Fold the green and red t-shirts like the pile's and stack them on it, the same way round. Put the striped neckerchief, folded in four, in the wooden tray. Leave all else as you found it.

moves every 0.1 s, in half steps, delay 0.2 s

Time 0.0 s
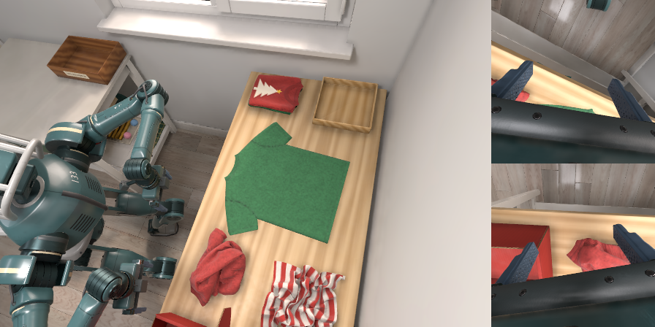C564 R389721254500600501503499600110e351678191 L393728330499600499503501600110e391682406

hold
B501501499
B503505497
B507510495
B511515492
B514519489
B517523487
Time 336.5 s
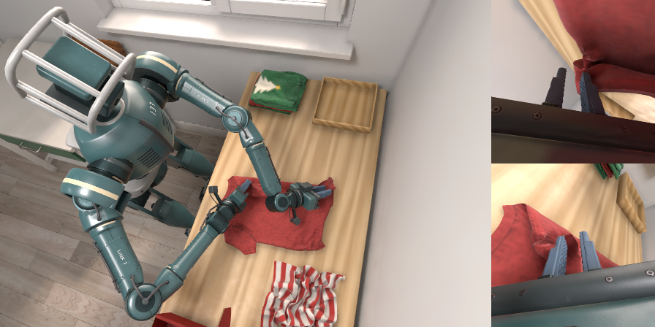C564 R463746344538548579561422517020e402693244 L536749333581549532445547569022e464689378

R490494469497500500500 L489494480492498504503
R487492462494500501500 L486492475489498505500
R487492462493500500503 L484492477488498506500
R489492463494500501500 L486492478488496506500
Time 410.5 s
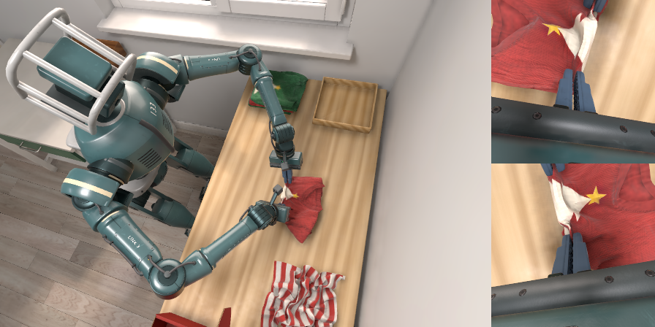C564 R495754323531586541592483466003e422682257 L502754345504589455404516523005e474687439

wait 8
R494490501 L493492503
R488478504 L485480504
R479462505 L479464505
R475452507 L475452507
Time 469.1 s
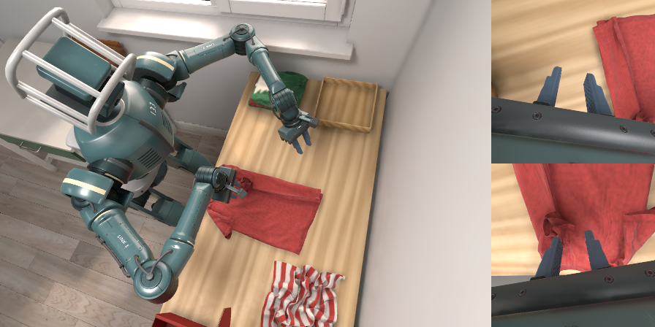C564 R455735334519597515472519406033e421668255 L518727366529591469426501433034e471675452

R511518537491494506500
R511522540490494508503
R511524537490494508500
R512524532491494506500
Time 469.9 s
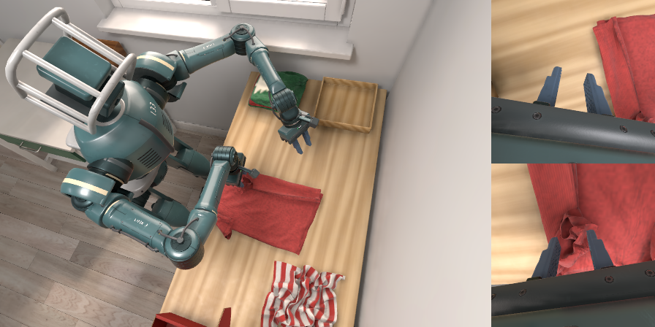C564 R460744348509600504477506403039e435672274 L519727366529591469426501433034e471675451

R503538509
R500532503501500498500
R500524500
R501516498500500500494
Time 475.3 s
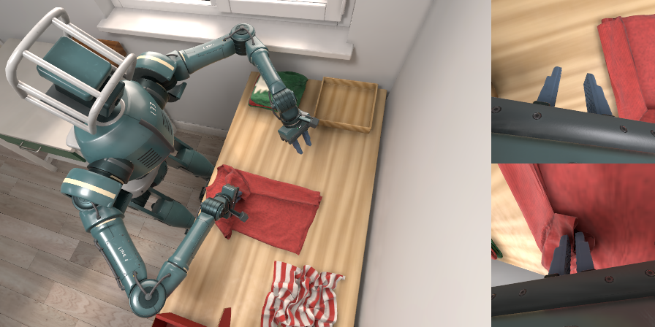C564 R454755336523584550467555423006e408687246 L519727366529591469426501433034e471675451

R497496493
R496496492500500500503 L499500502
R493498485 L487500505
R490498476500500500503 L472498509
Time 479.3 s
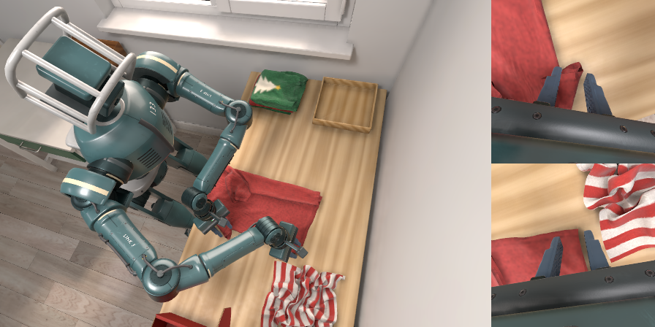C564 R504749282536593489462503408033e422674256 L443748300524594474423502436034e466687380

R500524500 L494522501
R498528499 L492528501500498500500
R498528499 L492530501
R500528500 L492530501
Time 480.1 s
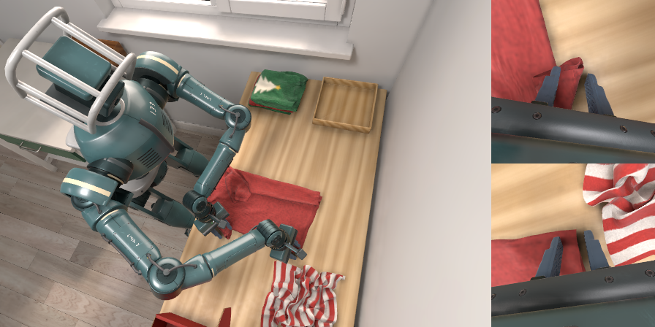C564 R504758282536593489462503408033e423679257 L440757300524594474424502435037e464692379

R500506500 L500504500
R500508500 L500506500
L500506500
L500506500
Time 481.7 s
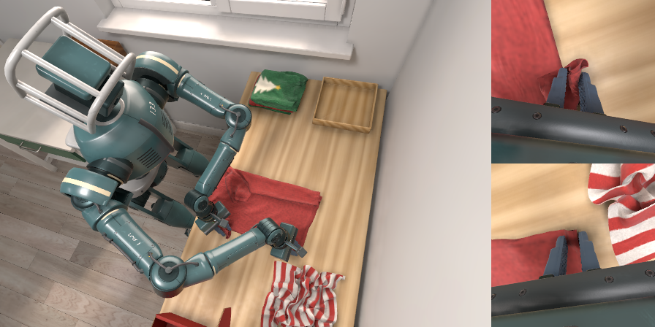C564 R505759284536592488462503408018e424680258 L441759301524594474424502435019e465693380

R499508502500500500492 L505506503500500500492
R501508506500500500492 L507506507500498500492
R501508506 L505506506
R499508504499500502495 L505504503502500501495
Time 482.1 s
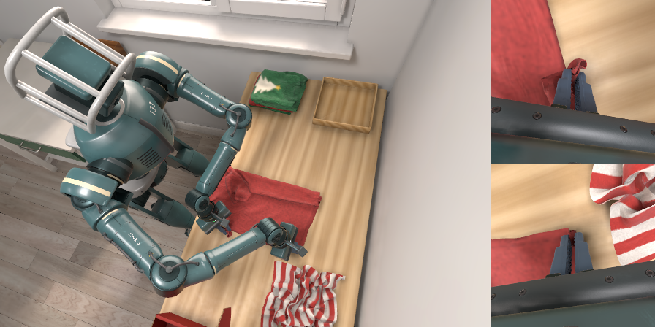C564 R505759284537592489462504408005e424680259 L442759302525593474424502435007e465693381

R500508503
L502506501
hold
hold
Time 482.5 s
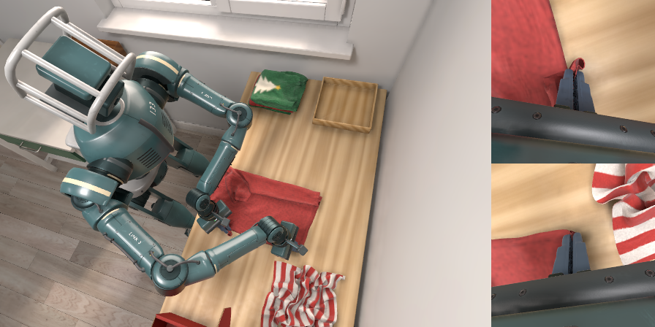C564 R505759285536592488462503408002e424680259 L443759302524594474424502435004e465693381

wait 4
R499500502 L503498502499500502500
R499494502 L504488505
R502484504499500502500 L506478509496500502500
R503474507498500503500 L505468513496500502500
R506470512496500502500 L507466517496500502500
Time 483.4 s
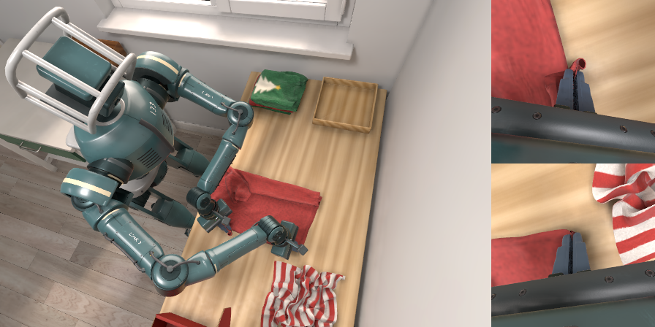C564 R505758285536593488462503408002e424680259 L443757303524594474424501435004e466692383

R505474513496500502500 L510466521493500503500
R507476517491502503500 L509468526489500505500
R510478521484500506500 L511472530485500507500
R510482524482500509500 L513476534482500509500
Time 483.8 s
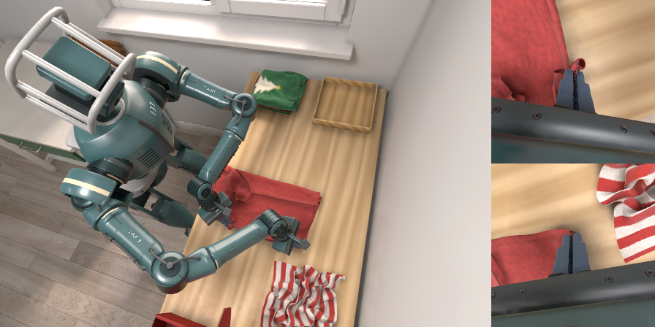C564 R506752288534593485462500408002e426677261 L445750307522593469424496435004e470689388

R511486527482500509500 L514480536480500508500
R511492527480500508500 L514490536480500508500
R511500527477500508500 L514504536482500509500
R512508525476500510500 L514516536482500509500
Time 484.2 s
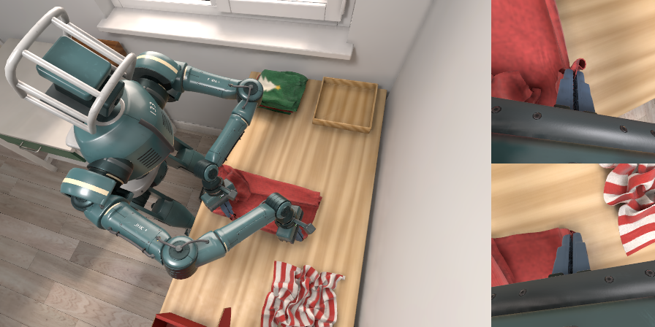C564 R509749293528592473462485409002e432674269 L448745314517589457424484437004e475689402

R509514526474500509500 L512522535482500509500
R508516523474500509500 L512524535480500508500
R508518523474500509500 L512526532483500507500
R506518519477500508500 L509526526485500507500e488516555
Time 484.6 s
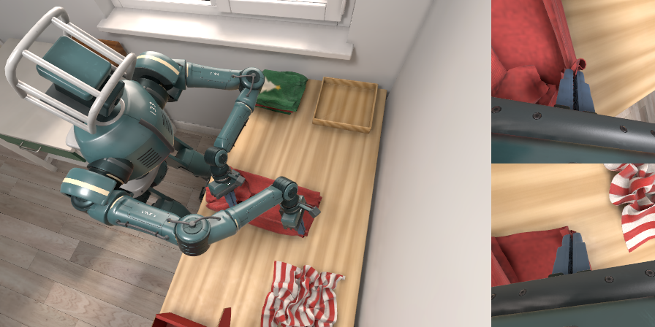C564 R511751298522588457464466413002e439676283 L451748322511583445426470440004e475694419

R504518515483500507500 L506522519489500505500
R503516509487500505500 L505516513491500503500
R503510507491500503500 L503512509493500503500
R502504504
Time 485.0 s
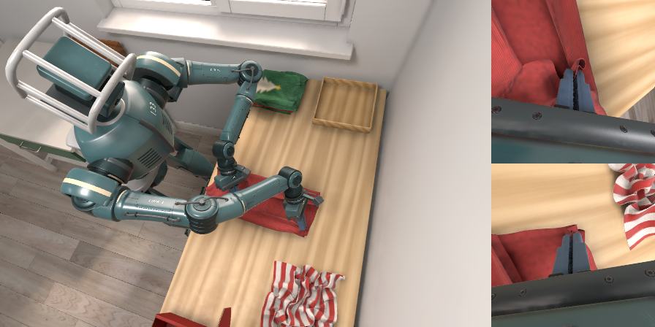C564 R512755302516581444466452419002e442681298 L453753327508577437427461443004e473698432

R500502500499500502500
L500500500
hold
hold
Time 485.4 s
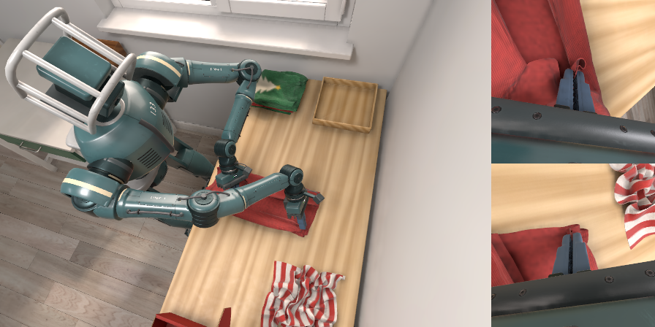C564 R513756302515580442467448421002e443684303 L453754328508576435428460444004e472699435

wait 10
R500502503 L503502507
R502504504500500500510 L505504513500500500510
R503502507500500500506 L505502513500500500505
R503500507500500500511 L504500508500500500506
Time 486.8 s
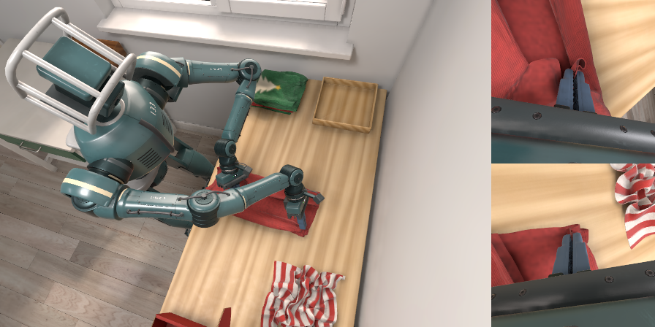C564 R513756303515580442467449421002e443684303 L454754329508576436428460444004e472699435

R503498507 L507498505
R501498506500500500513 L507498505500500500508
R501496506 L507500505
R504496508 L507500505
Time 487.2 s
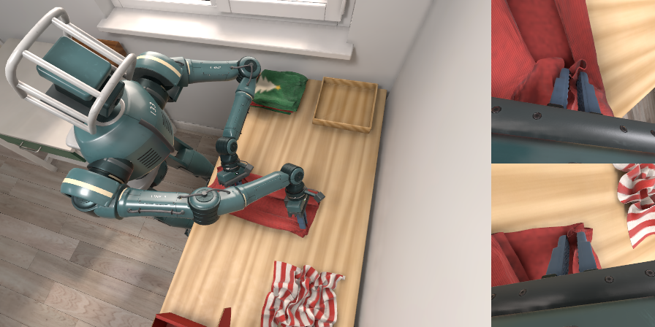C564 R513756304515580442467449421018e443685305 L455754331508576435428460444018e471699438

R508498520 L515498510
R510498531500500500504 L523494519500500500504
R512484532 L527480521
R511468530500500500503 L523464519500502500503e505460521
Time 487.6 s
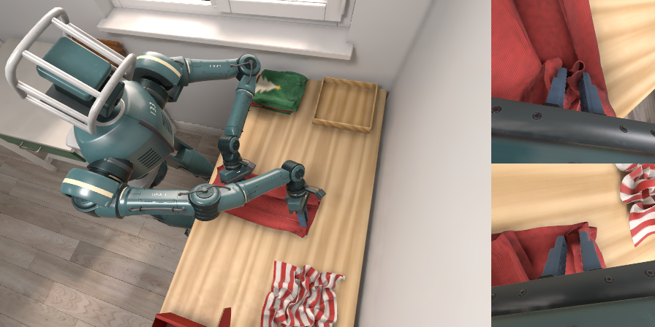C564 R514755307515580442467449421024e443685308 L457754332508576435428460444024e471698439

R507456517504496501500 L519450518502506497500e508448520
R505454503512490501500 L517446521507510493503e509442516
R502458487517486500500 L519450525511516488500e506440516
R498468482522484500504 L520456531512520486500
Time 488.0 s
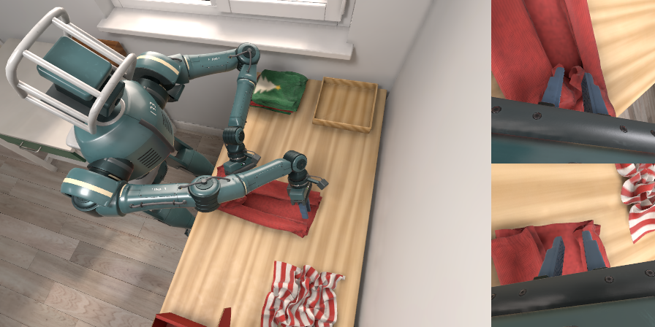C564 R517748312516581444469450419027e443683313 L462746337507577436425461446030e472690444

R497474476523482502500 L519462535512520486500
R494478474522482503500 L519468535513520485505
R494482474522482503500 L522476532513520485500
R496488475523482502503 L521482529512520486500
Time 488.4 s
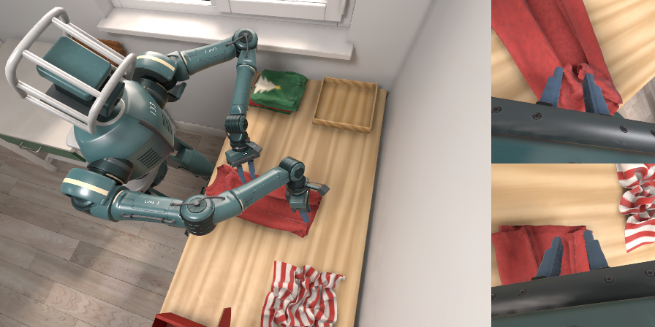C564 R516741308522589460480464409031e442674295 L467736344507581442415474454034e472678449

R497492481519480501500 L521490522512520486500
R496496485514478500500 L521496515509518487500
R498500489513476499500 L523500509507516490500
R498500489510474500500 L526500508505516493503
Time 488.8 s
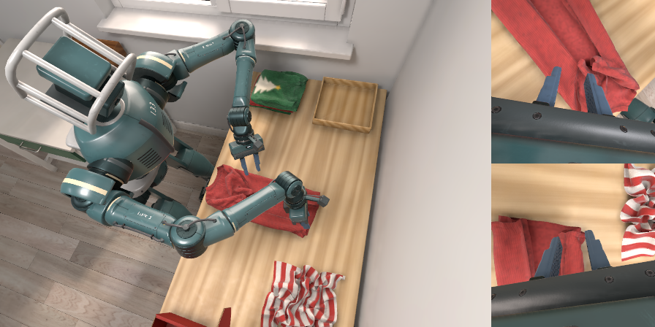C564 R515739304526594477494477403034e438671281 L471733349508585448407487466035e471672452

R497502491507472500500 L530500506505516493500e500486500
R497500491507472500503 L534500504503514492500
R499500492508474499500 L537500499503514492500
R499500492508474499500 L540500499503514492500
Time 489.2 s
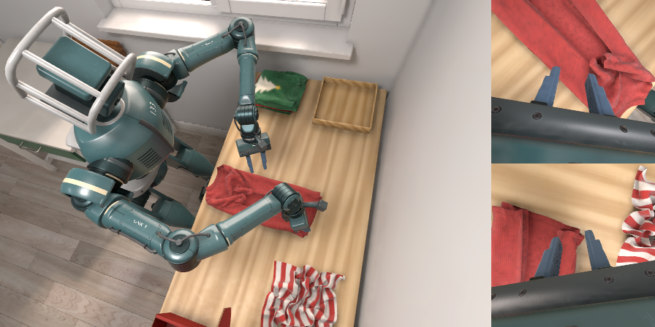C564 R514738301530595489513484402034e434671273 L477733351507586450403494477038e471670452

R497502493508472499500 L541500497503514492500
R497500493508472499500 L542500495505514493500
R497500493508472499500 L545500495505514493500
R499500494507472497503 L546500493503514492500
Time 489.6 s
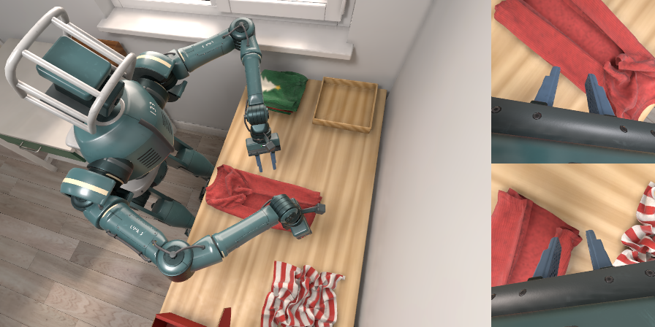C564 R514738300532595501533490406037e431673267 L486733350506587451401500487038e472669451

R500502497507472500500 L547502492503514492500
R500502497507474500500 L548502490504514491500
R500502497507474497500 L548500487504514491500
R501502498505472496500 L547502484503516492503
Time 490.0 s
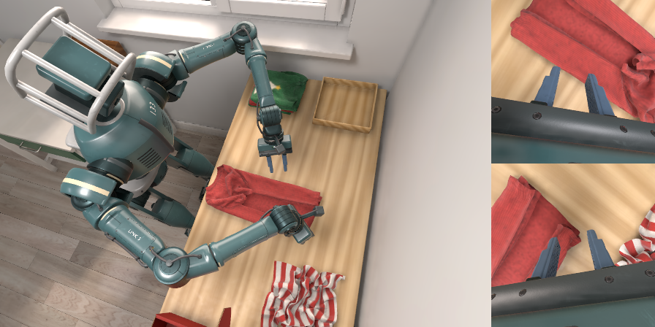C564 R513738299532594513551494414040e428675263 L495733348506588453400505498038e473670447

R502506501502472494500 L550508481503516492500
R500512503500472493500 L552518475502516490500
R500516503500472493500 L553524469502518490500
R502520504500472493500 L555530463502518490500
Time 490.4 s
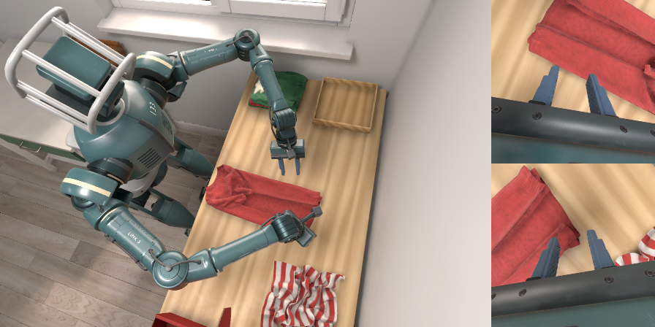C564 R514739299532592521567494426040e427678262 L506734344505589454401511509041e475671440

R502524504500472493500 L559536458502518490500
R503526507500474493500 L558540455502518490500
R503526507500476493500 L553536459502516490500
R503522507499480494500 L545532463501512491500
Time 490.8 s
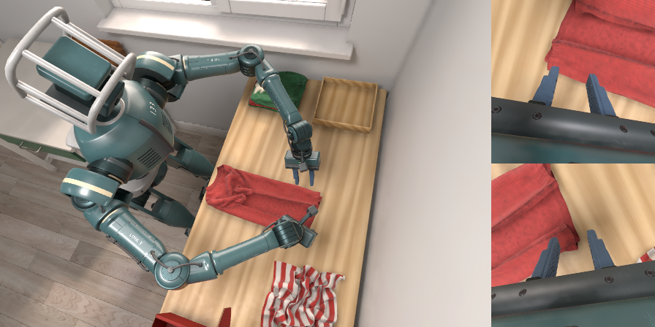C564 R514744299532591528580490442040e426682262 L518741336506589455404518523041e478677428

R500516503498486496500 L534522472502508494500
R500510503500490497500 L523516482501506496500
L514506490
hold
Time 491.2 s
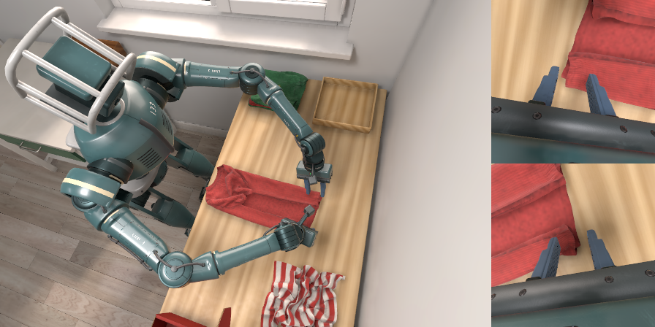C564 R514748301532590531587486453040e426685263 L526748329506589456408522531041e477683413

hold
hold
R500502500502500501505 L500502500500498500505
R500512500504504505500 L503512502501494508500
R498524499506510509500 L506524502501488516500
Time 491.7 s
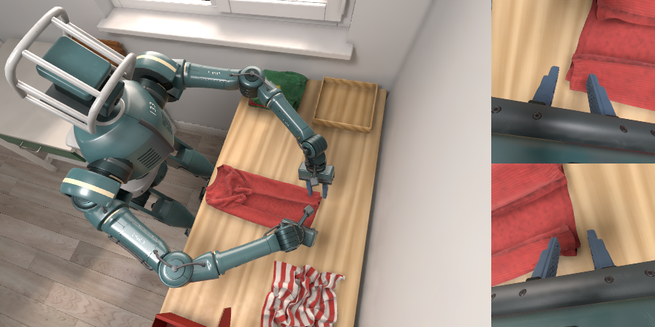C564 R514748301532589532588486454040e426686263 L527748328506589455408523532041e477684410

R500532497506512512500 L506530502502484521500
R500532497505512513500 L506530502502484521500
R498530499505512513500 L504528501503484519500
R498528499505512511500 L506524502503486517500
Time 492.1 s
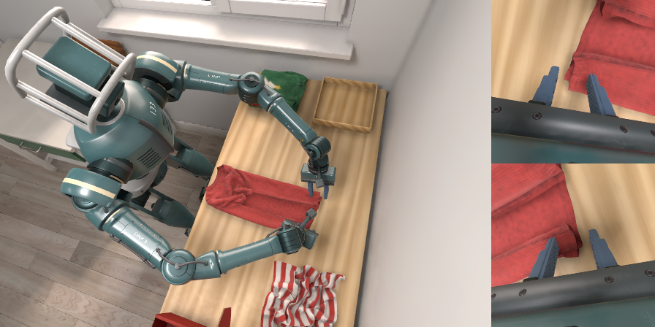C564 R514752300528590534585492449045e428688265 L528753329501590457404513525041e476687405

R498522499504508508500 L502516501500490510500
R498514499 L500510500499496504500
R500508500 L502506501
R500508500498500499500 L501506498
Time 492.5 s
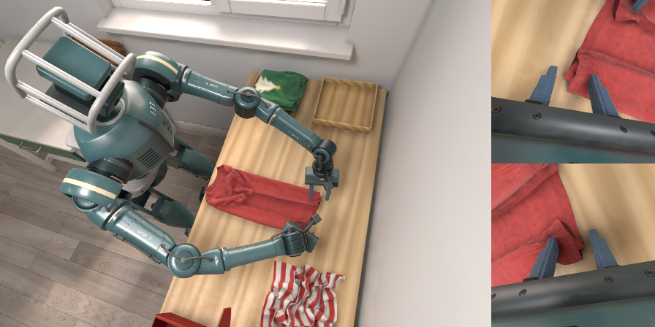C564 R514758300524590535581501442045e429691269 L528758329494590458401501516046e472690394

L502508501
L502508501
L500508500
R498508499500500500496 L500510500501500498495
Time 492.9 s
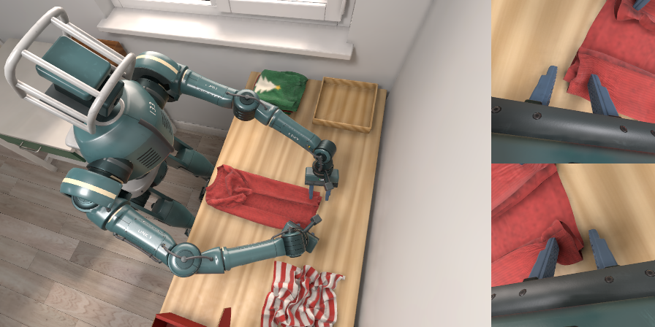C564 R514758300524590536581502442045e429691270 L528759329494590457401500515046e471691392

R497508500 L499508502
R497508500498498499493 L497508500502500501490
R497508500 L494510501
R497508500498500499493 L493510500500500500487
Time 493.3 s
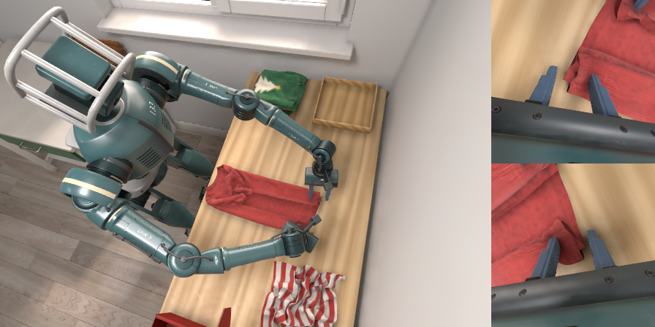C564 R514758300524590536581502441041e429691269 L528759329494590457401501515046e471691393

R496508502 L496508502
R496508499497500500496 L496508502501500498493
R494510501 L496508502
R496510502498500499495 L496508502501500498496
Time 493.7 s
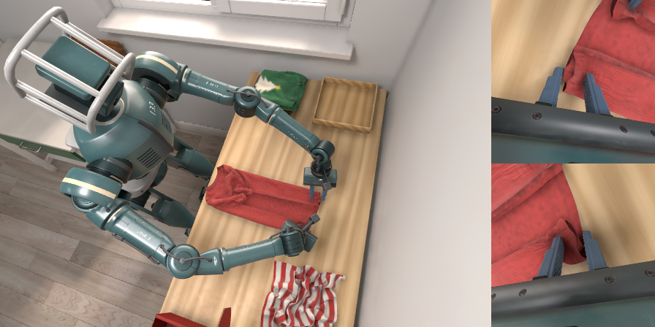C564 R513758301524590536581502442029e429691268 L527759329494590457401500515031e472691396

R493508503 L493508503
R494508501499500502495 L495508504500500500495
R493510503 L493508503
R496508502500500500492 L496508502502500501492
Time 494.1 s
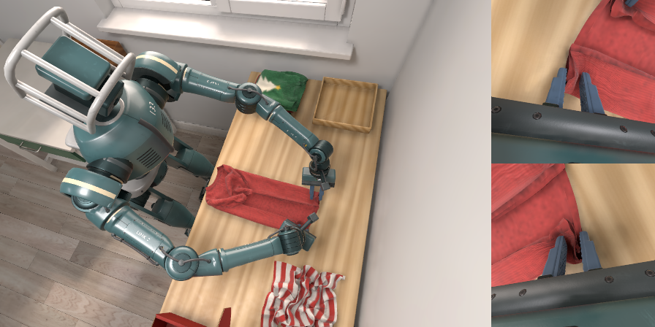C564 R512758302524590535581501442020e428691267 L526759329494590458401501515021e473690399

R493508503498498499492 L493510503502500501492
R493510503 L493508503
R494508501499500502500 L493508503500500500495
hold
